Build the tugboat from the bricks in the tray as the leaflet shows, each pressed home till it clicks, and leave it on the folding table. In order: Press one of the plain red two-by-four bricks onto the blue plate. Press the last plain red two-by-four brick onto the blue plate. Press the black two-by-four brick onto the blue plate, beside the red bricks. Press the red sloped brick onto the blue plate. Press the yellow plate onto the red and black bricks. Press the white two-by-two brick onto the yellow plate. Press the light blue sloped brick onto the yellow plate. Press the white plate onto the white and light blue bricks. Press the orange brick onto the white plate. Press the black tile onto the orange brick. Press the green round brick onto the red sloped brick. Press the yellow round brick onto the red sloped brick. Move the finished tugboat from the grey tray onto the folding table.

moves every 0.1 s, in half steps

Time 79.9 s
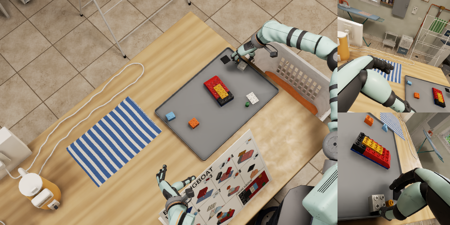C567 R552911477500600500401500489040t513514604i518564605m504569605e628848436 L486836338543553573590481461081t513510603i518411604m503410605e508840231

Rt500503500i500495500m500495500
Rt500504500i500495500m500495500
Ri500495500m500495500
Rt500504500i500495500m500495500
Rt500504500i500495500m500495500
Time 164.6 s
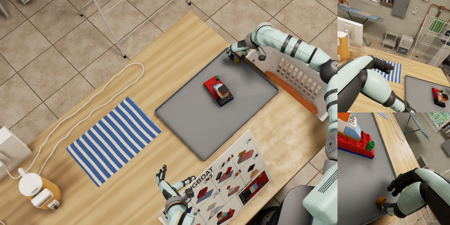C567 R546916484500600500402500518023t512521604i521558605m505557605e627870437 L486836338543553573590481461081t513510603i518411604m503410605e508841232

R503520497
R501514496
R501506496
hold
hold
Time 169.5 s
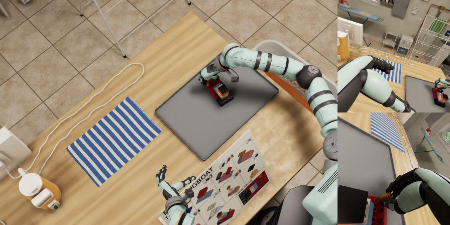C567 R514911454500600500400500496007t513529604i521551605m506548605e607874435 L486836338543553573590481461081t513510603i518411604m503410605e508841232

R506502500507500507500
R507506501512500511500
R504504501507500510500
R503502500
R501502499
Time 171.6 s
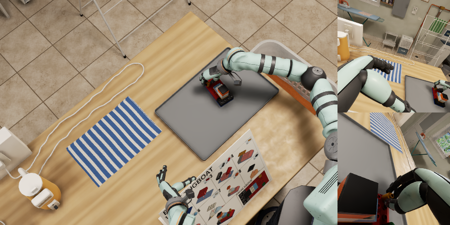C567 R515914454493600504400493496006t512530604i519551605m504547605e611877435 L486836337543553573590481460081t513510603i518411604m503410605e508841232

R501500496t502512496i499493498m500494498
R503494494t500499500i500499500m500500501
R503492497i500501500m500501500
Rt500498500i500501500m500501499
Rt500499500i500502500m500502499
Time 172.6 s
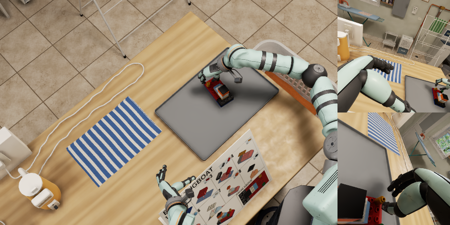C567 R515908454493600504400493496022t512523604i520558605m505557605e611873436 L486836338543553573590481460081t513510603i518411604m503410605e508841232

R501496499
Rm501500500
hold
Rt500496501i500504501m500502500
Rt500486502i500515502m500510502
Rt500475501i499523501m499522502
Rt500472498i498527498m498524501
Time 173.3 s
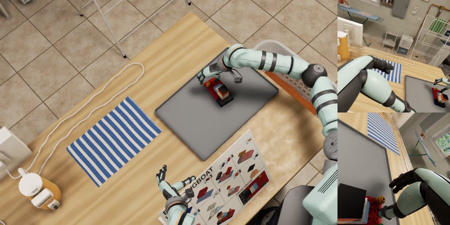C567 R515908454493600504400493496054t512506606i520575607m505571607e611873436 L486836338543553573590481460081t513510603i518411604m503410605e508841232

Rt500479497i498519497m498523498
hold
hold
hold
hold
Rm500501500
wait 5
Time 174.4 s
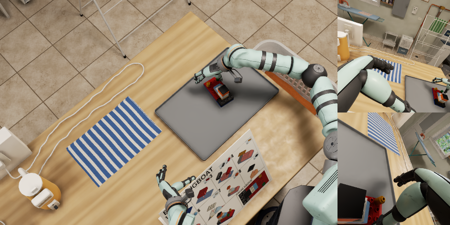C567 R515908454493600504400493496081t512490603i518589604m503589605e611873436 L486836338543553573590481460081t513510603i518411604m503410605e508841232

R507472493503496500500t500510501i500495501m500494500
R512450487507490498500t500515501i500490501m500489500
R523450473513478498500t500516501i500488501m500487500
R536458462520468500500t500506500i500488500m500488500
R546466455524460501500t500505500i500491500m500495500
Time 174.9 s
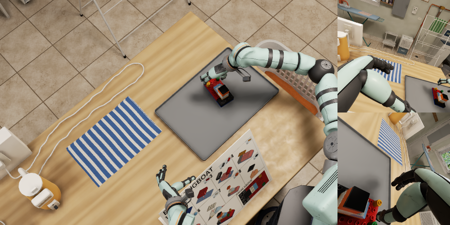C567 R521897448491598516403495476057t512505604i518574606m503575605e617868437 L486836338544553573590481460081t513510603i518411604m503410605e508841232

R549474452527454501500i500497500m500495500
R544490457524458504500t500505500m500499500
R537504464518466504500t501511500i500496500m500497500
R525520477511478503500t500502500i500500499m500499500
R513532490504490501500t501507500i500495500m500496500
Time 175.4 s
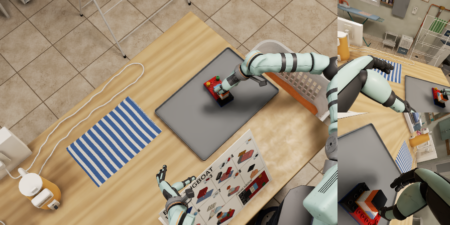C567 R530899440482594529415500447046t513512604i518570605m503572605e628864437 L486836338543553573590481460081t513510603i518411604m503410605e508841232

R506522494t500495500i500501500m500499500
R503504497m500499500
Ri500501500
hold
hold
hold
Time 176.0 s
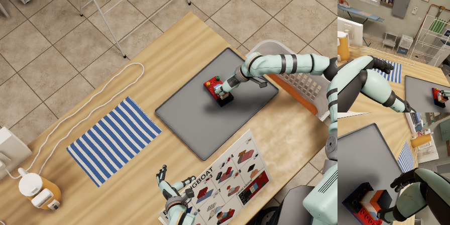C567 R530901440482594529415500447050t513508604i518570605m503571605e629866437 L486836338543553573590481460081t513510603i518411604m503410605e508841232

R499514501t500503500i500497500m500497500
R496528507t500504500i500498500m500499500
R495534509t500510500i500494500m500497500
R495534509t500502500i500498500m500499500
R496528507t500499500i500499500
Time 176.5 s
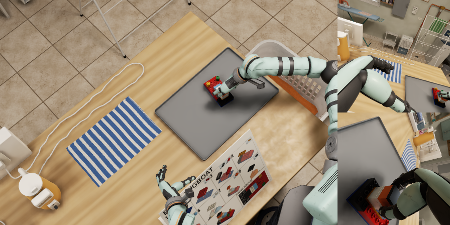C567 R529909442482594529415500447040t513515605i518566605m503568605e628871437 L486836338543553573590481461081t513510603i518411604m503410605e508841232

R497522506501500499500i500502500
R500514503
R500506500i500501500
hold
hold
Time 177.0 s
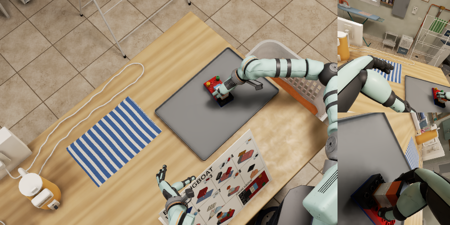C567 R528913443482594529415501447044t513511604i518568605m503568605e627873436 L486836338543553573590481461081t513510603i518411604m503410605e508841232

Rt500503500i500497500m500497500
Rt500509500i500491500m500492500
Rt500512500i500488500m500488500
Rt500512500i500488500m500488500
Rt500501500i500498500m500500499
Rt501507498i500496498m500500499
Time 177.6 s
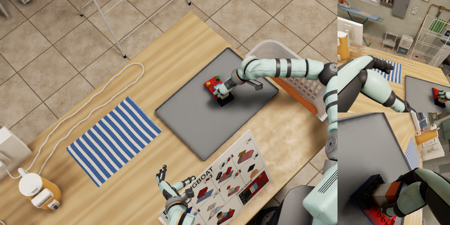C567 R528913443482594529415501447028t512518605i518558606m503559606e627873436 L486836338543553573590481461081t513510603i518411604m503410605e508841232

Rt501515496i499492497m500499498
Rt502518495i499490497m500496499
Rt501518495i499487497m500494498
Ri500487497
hold
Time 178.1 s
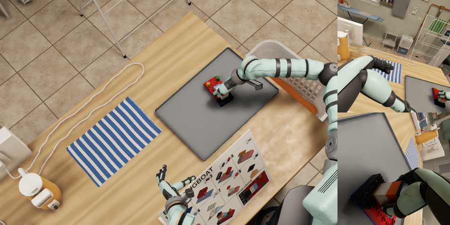C567 R528913443482594529415501447026t513520604i517559605m503560605e627873436 L486836338543553573590481460081t513510603i518411604m503410605e508841232

hold
Rt502519494i499486496m500493498
R501494499
R501480499
R504466496
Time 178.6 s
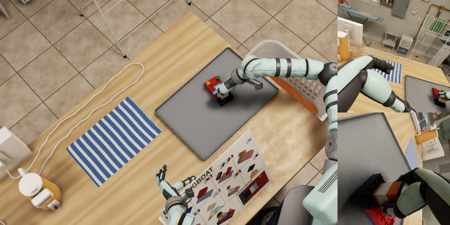C567 R528912444482594529415501447026t513520604i517559605m503559605e627873436 L486836338543553573590481461081t513510603i518411604m503410605e508841232

R518454484500494500500
R538450472500486500500
R561464459500476500500
R578478447500470500500
R584490442500468500500
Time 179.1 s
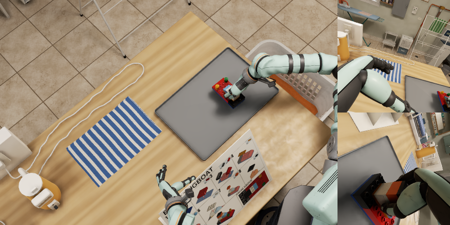C567 R540902435478594526425501434026t513520604i517559605m503559605e639862436 L486836338544553573590481460081t513510603i518411604m503410605e508841232

R584498439499466499500e566496486
R584500439499466499500
R585500443499466499500
R585500443499466499500
R585502440499466499500
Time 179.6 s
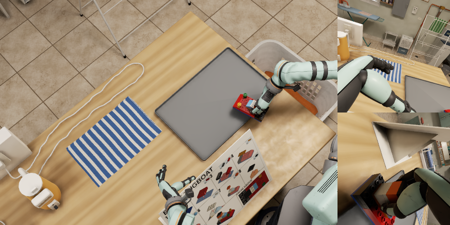C567 R563903419470594518450500413026t513520604i517559605m503559605e657868430 L486836338544553573590481460081t513510603i518411604m503410605e508841232

R585504440499466499500
R582510443499466499500
R573520450499472499500t500519495m501494499
R559528459499478499500
R536532474501484499500
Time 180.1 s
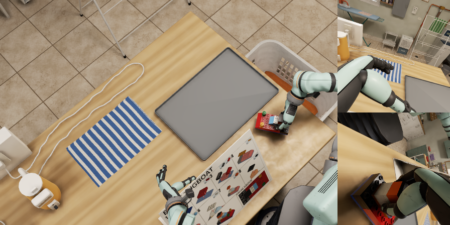C567 R583908405467594508476500403026t512520604i517559605m503559605e671877420 L486836338544553573590481460081t513510603i518411604m503410605e508841232

R515530487
R506524494499498499500
R503516497
R503508497
hold
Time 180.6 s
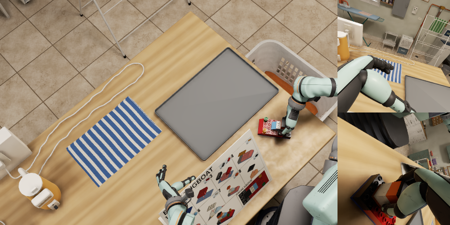C567 R585914403467594507479500402026t511520604i517558605m504559605e673881418 L486836338543553573590481461081t513510603i518411604m503410605e508841232

R501498499t503520494i500486496
R501498499
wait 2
R501496499t501510498i500493499m500497499
Rt499500500i499500500m500499500
R501494499t500499500i500501500m500501500
Rt500498500i500501500m500502500
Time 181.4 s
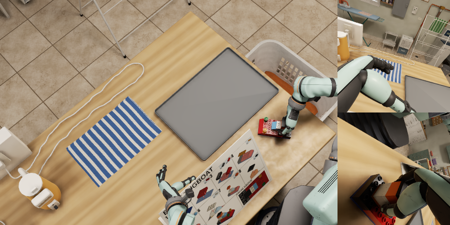C567 R585914403467594507479500402029t512518605i517560606m504560605e673881418 L486836338543553573590481460081t513510603i518411604m503410605e508841232

Rt500499500i500502500m500503500
R501494499t500498500i500503500m500503500
R503486497t500492500i500508500m500508500
R501474496t501498500i500502500m500501500
R500460497t501494500i500506500m500505500
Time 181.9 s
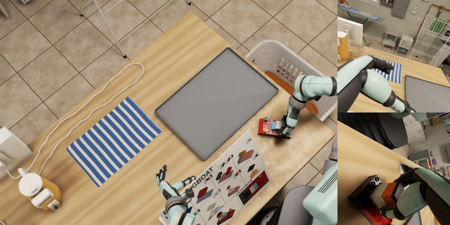C567 R585911403467594507479500402041t512513605i518566606m504566606e673879418 L486836338543553573590481460081t513510603i518411604m503410605e508841232

R501448499t501499500i500501500m500501500
R501434501500502500500t500493500i500507500m500507500
R500426506501504501500t500491500i500509500m500508500
R498422523501514501500t500492500
R495424543501526501500
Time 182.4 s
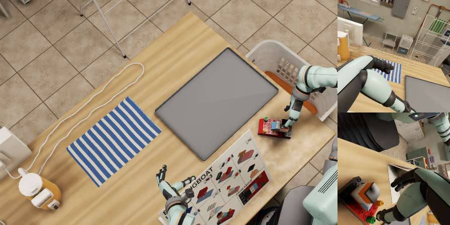C567 R584893406467594510474501404057t512505605i518574606m504574606e672870421 L486836338544553573590481460081t513510603i518411604m503410605e508841232

R493432562503538503500
R490442579504548504500
R489454589507554504500
R488464591507556504500
R489474584507552504500
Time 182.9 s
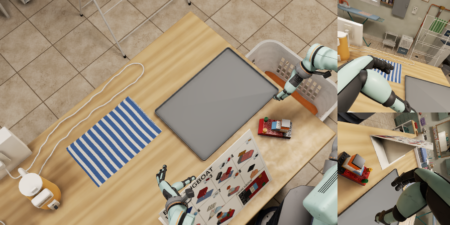C567 R581879429473592527434503425060t513503605i518576606m504575606e672865422 L486836338543553573590481461081t513510603i518411604m503410605e508841232

R492484572507544504500
R493490554506534503500
R495494534504524501500
R499496516
R502496504501504501500
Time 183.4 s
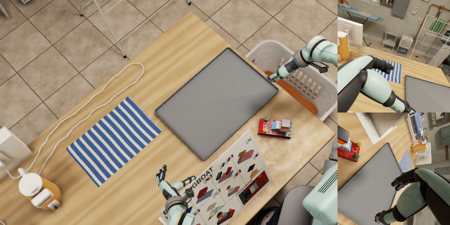C567 R580877442480591537416504445060t513503605i518576606m504575606e671863422 L486836338543553573590481461081t513510603i518411604m503410605e508841232

hold
hold
hold
hold
hold
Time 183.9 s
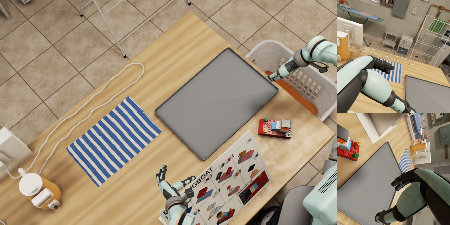C567 R580877443480591537416504446060t513503605i518576606m504575606e671863422 L486836338543553573590481461081t513510603i518411604m503410605e508841232

hold
hold
hold
hold
hold
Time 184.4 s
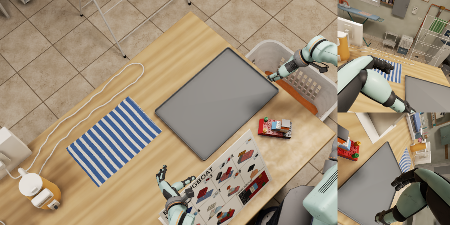C567 R580877443480591537416504446060t513503605i518576606m504575606e671863422 L486836338543553573590481461081t513510603i518411604m503410605e508841232

done
